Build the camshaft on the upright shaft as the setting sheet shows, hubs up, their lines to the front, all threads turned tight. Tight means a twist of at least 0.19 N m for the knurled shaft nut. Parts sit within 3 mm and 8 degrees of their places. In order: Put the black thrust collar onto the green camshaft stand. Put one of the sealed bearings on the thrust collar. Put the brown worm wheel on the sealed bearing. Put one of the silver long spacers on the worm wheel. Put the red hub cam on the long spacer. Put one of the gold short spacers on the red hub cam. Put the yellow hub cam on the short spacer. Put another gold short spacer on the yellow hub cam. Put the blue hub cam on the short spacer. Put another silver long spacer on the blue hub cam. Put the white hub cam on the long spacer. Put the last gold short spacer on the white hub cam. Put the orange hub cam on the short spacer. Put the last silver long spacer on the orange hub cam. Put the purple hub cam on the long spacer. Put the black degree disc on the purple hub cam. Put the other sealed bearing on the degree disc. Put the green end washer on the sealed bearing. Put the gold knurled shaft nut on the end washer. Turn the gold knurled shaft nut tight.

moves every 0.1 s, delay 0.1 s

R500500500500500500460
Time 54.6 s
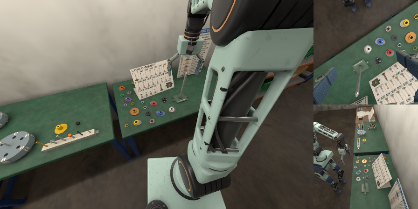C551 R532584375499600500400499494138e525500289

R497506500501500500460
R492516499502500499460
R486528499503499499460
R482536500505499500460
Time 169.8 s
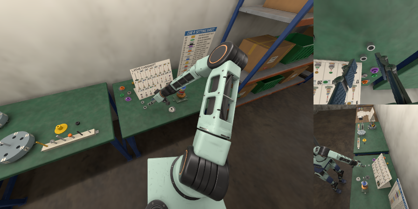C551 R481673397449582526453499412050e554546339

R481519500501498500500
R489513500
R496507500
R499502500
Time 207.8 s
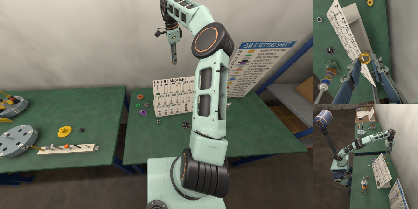C551 R525586417520598502490500599028e538531333

hold
B495501500
B483505500
B469510500
B460514500
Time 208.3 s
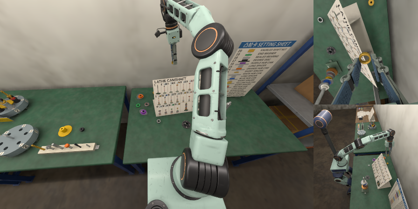C551 R525586416520598501490501599028e538531333

R499498499 B459513500
B468510500
B484505500
hold
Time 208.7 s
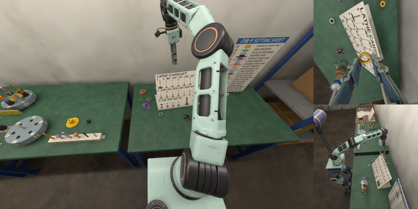C551 R525585417521598503490499599028e538531333

hold
hold
hold
hold
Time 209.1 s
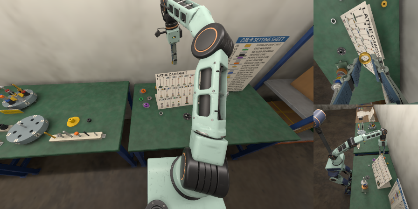C551 R525586417520598502490500599028e538531333

hold
hold
R500496500e500496500
R500488500e500488500
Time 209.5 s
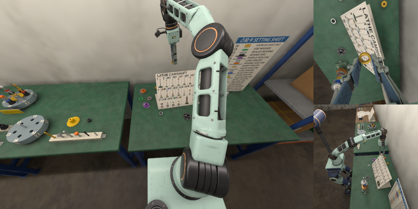C551 R525586417521598502490500599028e538532333

R500480500e500481500
R500476500e499478500
R500476500e499479500
R500478500e499479500
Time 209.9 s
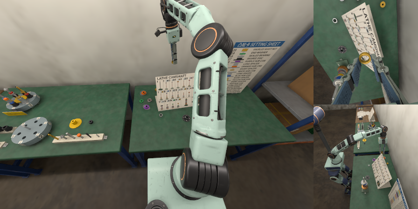C551 R525585417520598502490500599028e537531333

R500484500e501480500
hold
hold
hold
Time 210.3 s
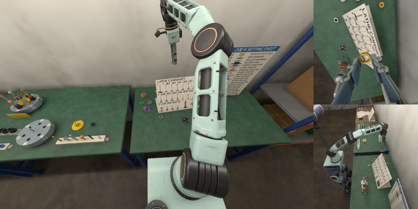C551 R525586417520598502490500599028e538531333

hold
hold
R506501496
R515502492
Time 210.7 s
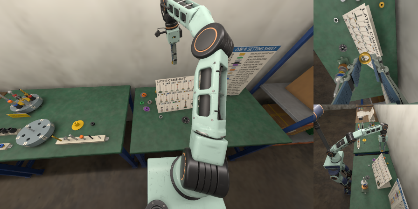C551 R526586416521598502490500599028e539530332

R526502487
R534502483500499500500
R540504477500496499500
R543506471500492498500
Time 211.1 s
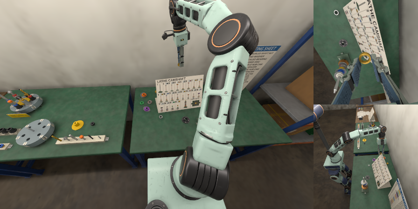C551 R542588407522598504485500599028e549522322

R543507468500488498500
R542507467500486498500
R541508466500485499500
R541509465499484499500
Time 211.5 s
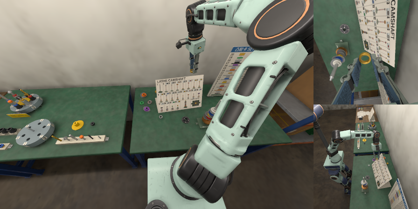C551 R560592393523597510464499593028e559512303

R540510465499483500500
R539511465499482501500
R540512465499482501500
R540512465498483502500
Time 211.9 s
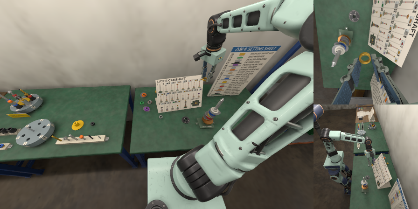C551 R578597378519597515441499581028e563506285

R541513466498484502500
R540514468498485501500
R536514472498488501500e523507476
R530513477498491500500e528511479
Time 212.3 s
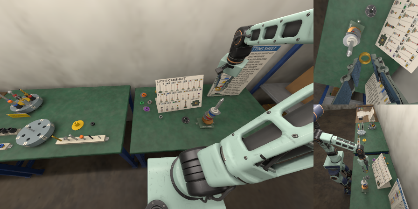C551 R594603365514598516426499567028e570506273

R523511483499494500500e525511483
R514507490500496500500e515508489
R506503495
hold
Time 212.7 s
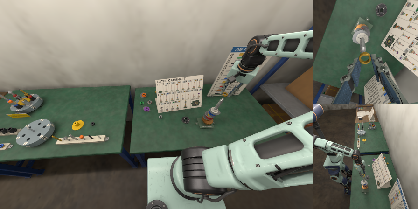C551 R599606361513598516422499563028e577510267

hold
hold
R502507500
R503515500
